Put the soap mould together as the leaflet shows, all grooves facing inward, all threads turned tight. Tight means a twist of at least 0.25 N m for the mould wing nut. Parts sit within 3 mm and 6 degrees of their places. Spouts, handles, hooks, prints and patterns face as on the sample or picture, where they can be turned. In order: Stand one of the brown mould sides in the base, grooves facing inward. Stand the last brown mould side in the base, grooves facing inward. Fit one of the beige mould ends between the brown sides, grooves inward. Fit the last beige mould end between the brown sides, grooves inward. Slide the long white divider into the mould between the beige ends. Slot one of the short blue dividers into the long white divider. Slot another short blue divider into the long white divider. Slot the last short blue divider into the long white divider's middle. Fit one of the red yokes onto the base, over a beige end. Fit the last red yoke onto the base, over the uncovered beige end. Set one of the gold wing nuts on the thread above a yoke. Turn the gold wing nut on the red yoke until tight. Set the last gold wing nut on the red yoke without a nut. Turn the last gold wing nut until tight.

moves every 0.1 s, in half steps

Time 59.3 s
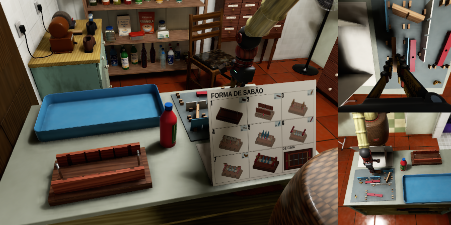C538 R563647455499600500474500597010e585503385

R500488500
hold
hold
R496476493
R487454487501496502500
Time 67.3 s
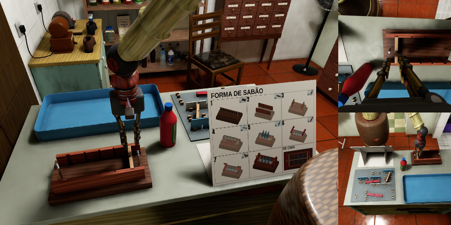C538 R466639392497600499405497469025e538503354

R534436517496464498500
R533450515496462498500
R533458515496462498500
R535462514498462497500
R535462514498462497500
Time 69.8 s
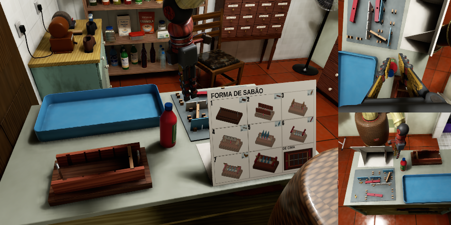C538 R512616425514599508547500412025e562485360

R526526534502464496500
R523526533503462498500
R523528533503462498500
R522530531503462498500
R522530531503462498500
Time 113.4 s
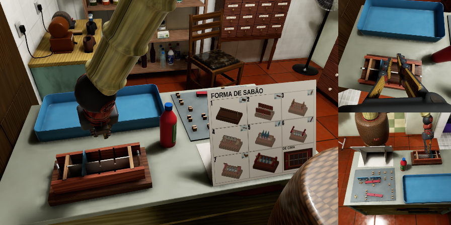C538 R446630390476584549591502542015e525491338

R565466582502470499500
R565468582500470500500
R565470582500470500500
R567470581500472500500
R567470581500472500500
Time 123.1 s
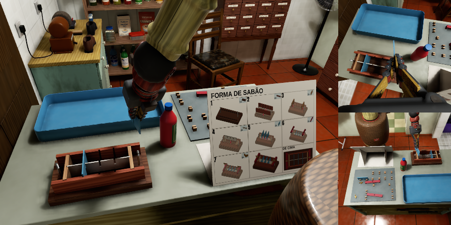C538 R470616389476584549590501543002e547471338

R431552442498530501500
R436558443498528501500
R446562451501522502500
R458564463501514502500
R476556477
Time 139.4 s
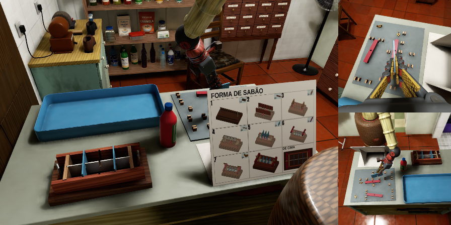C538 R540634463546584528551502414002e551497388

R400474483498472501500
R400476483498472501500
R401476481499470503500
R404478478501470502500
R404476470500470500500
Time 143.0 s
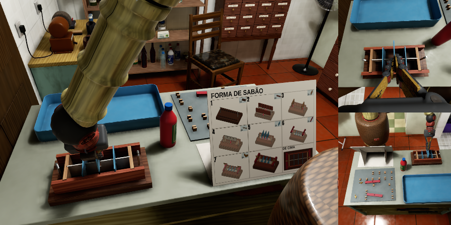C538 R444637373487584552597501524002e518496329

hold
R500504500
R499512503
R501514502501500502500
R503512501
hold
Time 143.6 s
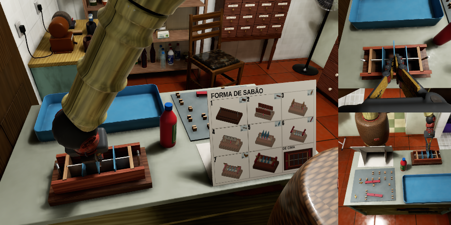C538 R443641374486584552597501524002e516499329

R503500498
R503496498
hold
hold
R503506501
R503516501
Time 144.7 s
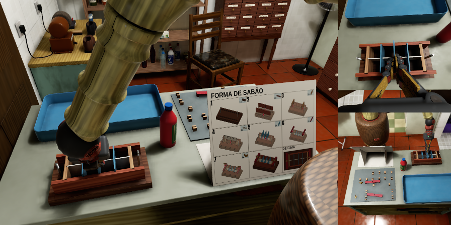C538 R443647374486584552597501524002e514503330

hold
R502496499
hold
R502498499
R503506498
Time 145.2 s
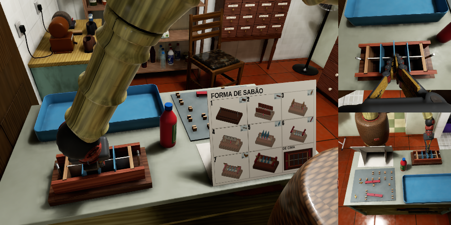C538 R443648374486584552597501524002e514504330

R504516500
R503520501
R502514499
R502506499
hold
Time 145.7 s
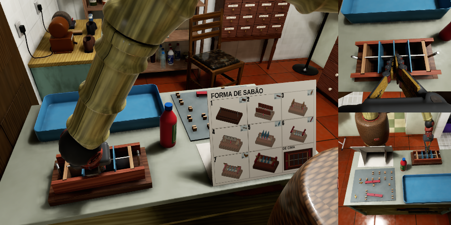C538 R443652374486584552597501524002e512507330

hold
R504496500500500500510
R503496498500500500509
hold
R502496499
hold
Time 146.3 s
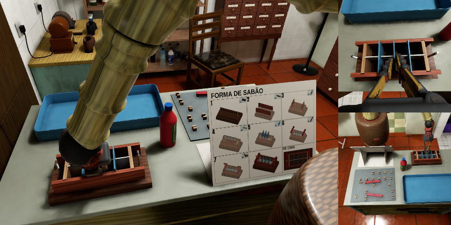C538 R443652374486584552597501524015e512507330

hold
hold
hold
hold
R504478500
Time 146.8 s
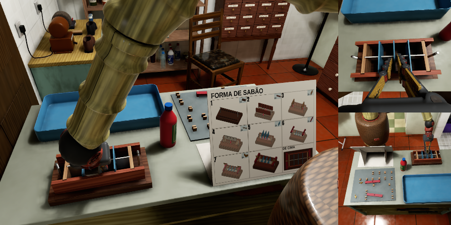C538 R443652374486584552597501524015e512507330

R506460501500500500520
R508440514500498500500
R518436529500496500500
R530442556500490500500
R541454581497484499500
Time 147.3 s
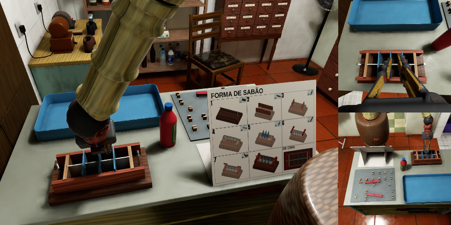C538 R447638382483584551596501529022e519496333

R549468597497478499500
R550476599497472499500
R551484598499468498500
R549486597499468498500
R550492596499470498500
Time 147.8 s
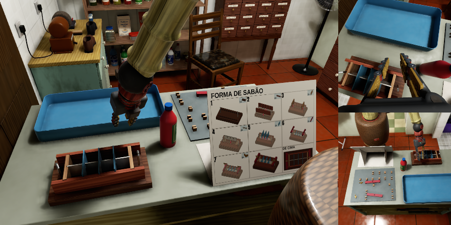C538 R459634409471586543585501553035e533489351

R550490599497470499500
R550492599497470499500
R550490599499470498500
R556494594499468498500
R560494592499468498500
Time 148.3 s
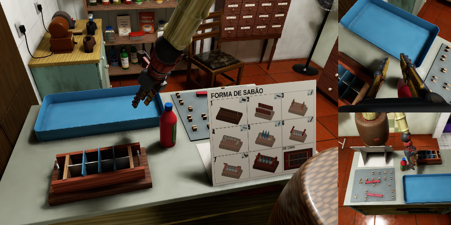C538 R472632435462587532566502575035e544488370

R570500586499470498500
R576502580499470498500
R582506571499470498500
R588506565501468497500
R595512554500468496500
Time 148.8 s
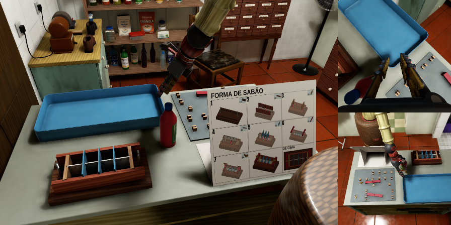C538 R492634456456588519541501591035e557490388

R598514547500470496500
R603520537498470497500
R606520530499470498500
R607520525501470497500
R608520522501470497500
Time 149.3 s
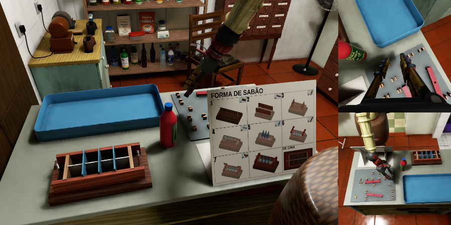C538 R519640466454589506514501599035e573495400

R607522520500468496500
R607524520500468496500
R606522523500468496500
R607522520500470496500
R605524522501472497500
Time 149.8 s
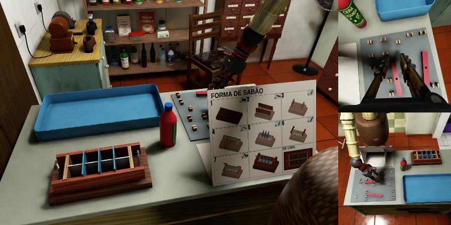C538 R547646472457590493486501599035e588502410

R603526521502474496500
R597530520502478496500
R584530518501486497500
R561530511501492497500
R536526506
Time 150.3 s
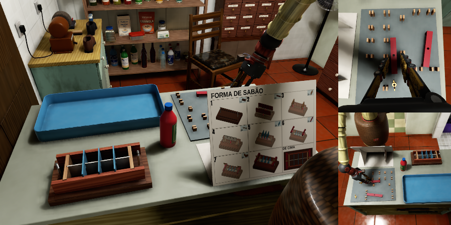C538 R569655477460591487471501596035e600512416

R514516500
hold
hold
hold
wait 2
R496496498
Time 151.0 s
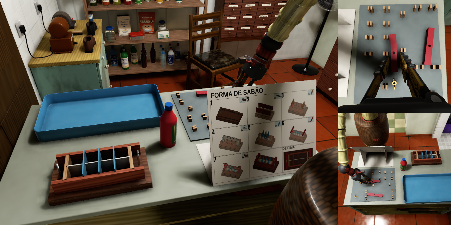C538 R570657478460591488471501596035e601514417

hold
hold
hold
R500512496
R499528494
R499534494
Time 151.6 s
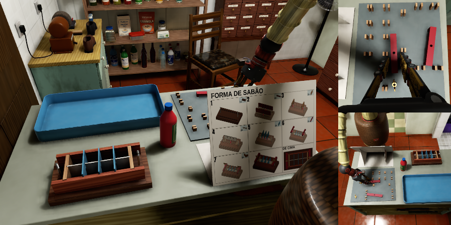C538 R569660477460591488471501596035e601516418

R499526498
R499514498
hold
hold
R498496497500500500465
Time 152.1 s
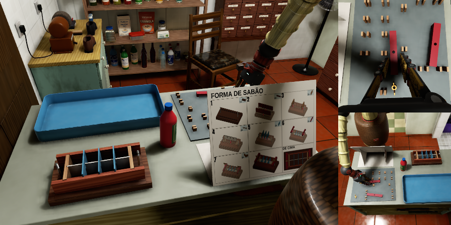C538 R569664477460591488471501596035e601519419

hold
hold
hold
hold
hold
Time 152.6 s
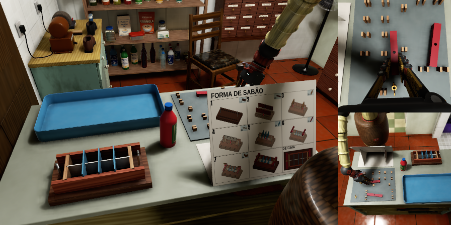C538 R569664477460591487471501596022e601519419

hold
hold
hold
hold
hold
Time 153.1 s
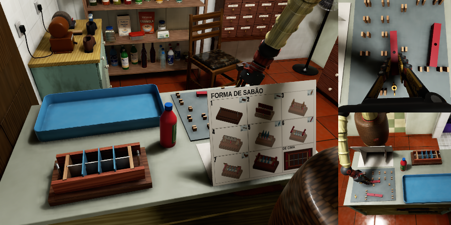C538 R569664477460591487471501596021e601519419

hold
R501486497
R501476497
R501468497
R500466496
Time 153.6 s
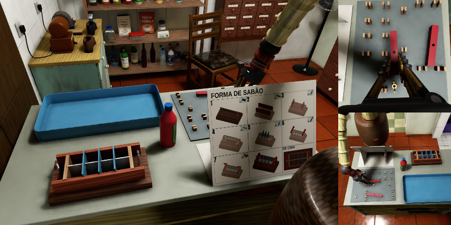C538 R569661477460591488471501596021e601517418

R499464498
R499470498
R499480498
hold
hold
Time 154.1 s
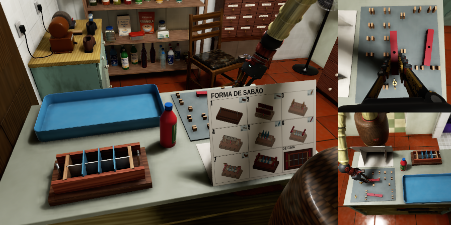C538 R569655477461591487471501596021e601513417

hold
R500476496
R497450495
R488422489501504502500
R474408476499508503500
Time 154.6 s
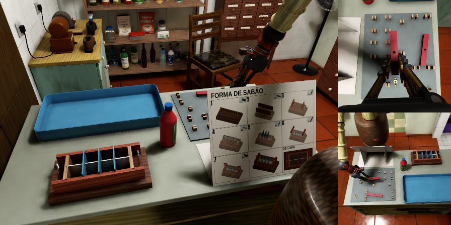C538 R568644476459591489473500596021e601506413

R452410461498514504500
R433422450497522507500
R424436442498530508500
R422442440498534508500
R421448438499534510500
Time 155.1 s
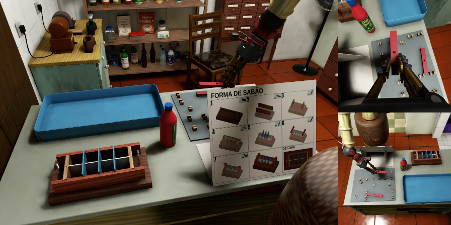C538 R550626462453588499498500600021e594486398

R418452436499534510500
R418452436499534510500
R418452436500536507500
R420452437501536506500
R419454435500534504500
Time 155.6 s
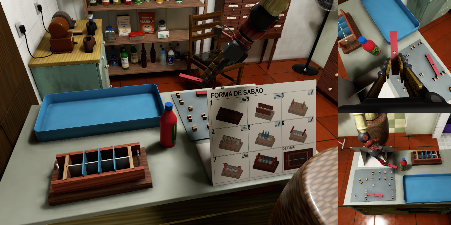C538 R529615445450585516530500595021e585472379

R420454437500534504500
R420458437499534503500
R421464434499534503500e461474437
R421472429499534503500e460482440
R423484426498534501500
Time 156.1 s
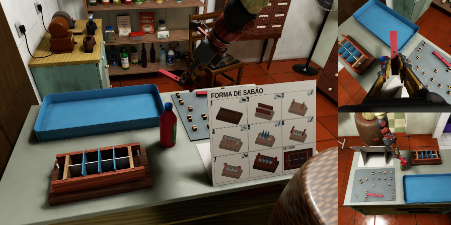C538 R507606427456585530559501581021e576464359

R427498421497534499500
R431508420497534499500
R436522417494534499500
R444536417493534497500
R448548420493534497500
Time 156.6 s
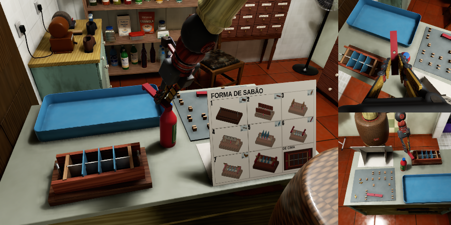C538 R490613406471587539582502558021e566469344

R450556420493534497500
R456560422492534498500
R459564422492534498500
R461568426492532498500
R463568433493524500500
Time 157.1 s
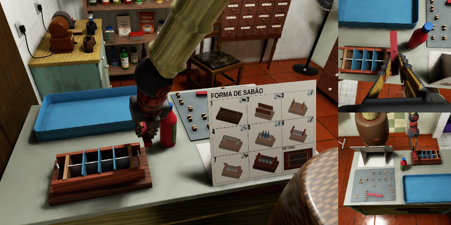C538 R478630385486591540595502530021e547481338

R471566445493516500500
R481554462496510500500
R492538479
R499520491
hold
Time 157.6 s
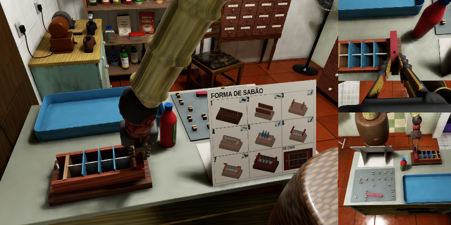C538 R474642378489592538597502524021e537491336

hold
hold
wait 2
R504496500
hold
hold
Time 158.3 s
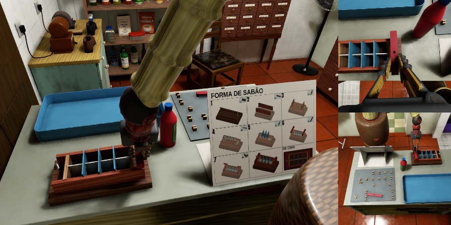C538 R474642378489592538597502524021e537491337

hold
R503504501502502499500
R504512502
R503516501
R503512501
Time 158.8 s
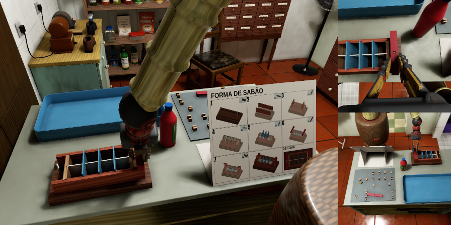C538 R474645379490592539597501523021e536493337

R502506499
hold
hold
hold
R504504500
R503512501
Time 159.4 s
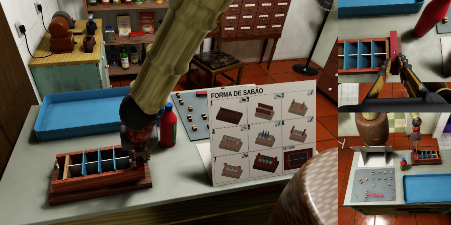C538 R474647379490592539597501523021e535494337

R502518499
R502514499
R503506498
hold
hold
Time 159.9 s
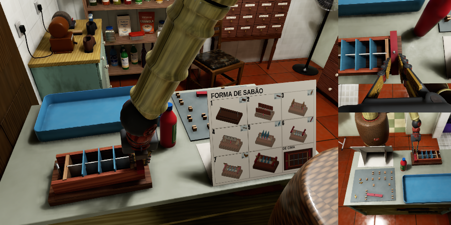C538 R474649379489591539597502523021e534497337

R503500498500500500511
hold
hold
hold
hold
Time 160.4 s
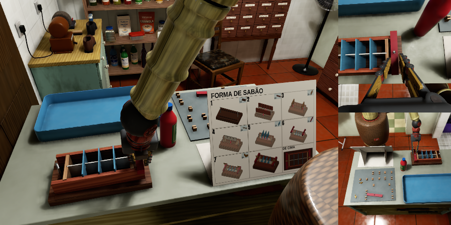C538 R474650379489591539597502523032e534497337

hold
hold
R504500500
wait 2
R504482500
R506464501500500500503
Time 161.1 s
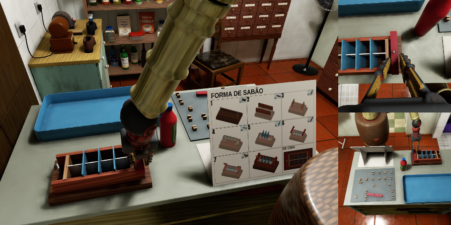C538 R474648379489591539597502523032e534496337

R507442507500502500500
R517432515497504499500
R526422534494510499500
R536420550492518498500
R546426563487526499500
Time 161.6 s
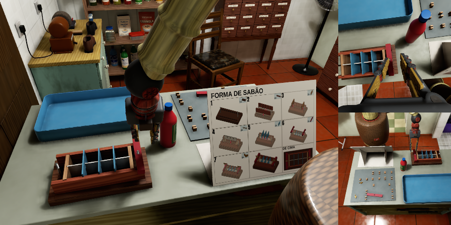C538 R479630387493593536599502514036e542483340

R550432568485532498500
R551438570485534498500
R550442573483534499500
R554448575484534501500
R555454577484534501500
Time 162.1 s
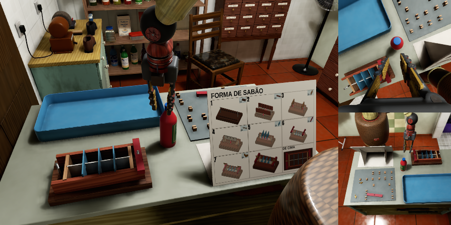C538 R492615407501598522599502484036e552473350

R556464578485534502500
R556472583486534504500
R557484584486534504500
R557494584487532506500
R557508584485532507500
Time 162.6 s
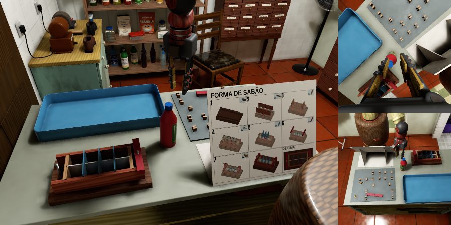C538 R506611429501600507589502455036e560474364

R556518583486534508500
R554526582488534507500
R553532578489534509500
R552538576490532511500
R552542576490532511500
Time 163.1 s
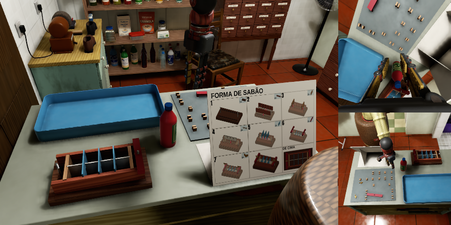C538 R519620451493600495571501430036e565483382

R552544576490534511500
R550542577491534512500
R550542577492532514500
R550542577495532515500
R552544576495534515500
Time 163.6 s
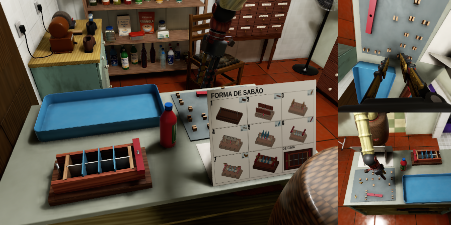C538 R532632473479597490547501412036e574498400

R550544577495534515500
R550544577495534515500
R549544578498534515500
R548546576498532515500
R548548574500530514500
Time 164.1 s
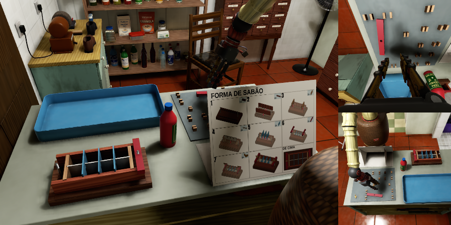C538 R545645494464593494518500402036e586515414

R545550569500524512500
R538548561501516506500
R525542541502508503500
R512532523
R505514508503502501500
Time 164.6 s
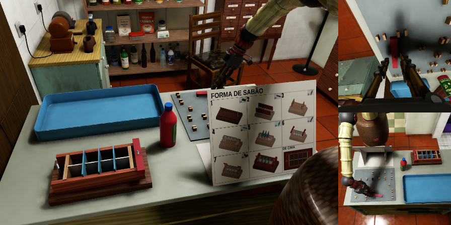C538 R552657507459591497508501400036e592532422

hold
hold
R498496497
hold
hold
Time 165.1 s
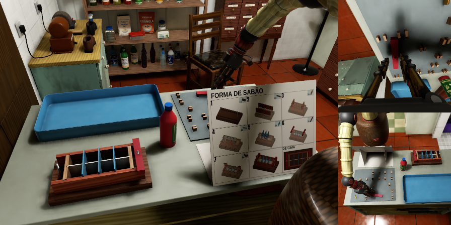C538 R552657507459591498507501400036e593533422

R497496495
R495496496
hold
R498496497
hold
hold
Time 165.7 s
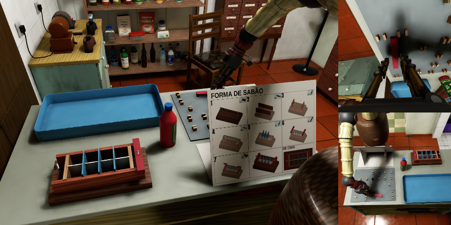C538 R552657506459591498508501400036e592533422

R500512496
R500528493
R499534491
R498524497
R498512497
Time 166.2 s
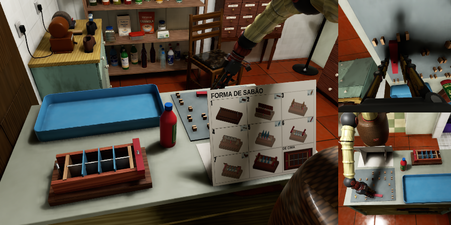C538 R552664506459591498508501400036e592537423

hold
hold
R501494497500500500465
hold
hold
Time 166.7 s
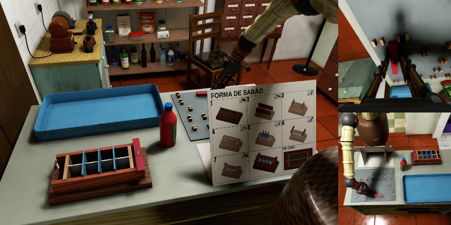C538 R552664506459591498508501400036e592538423

hold
hold
hold
hold
hold
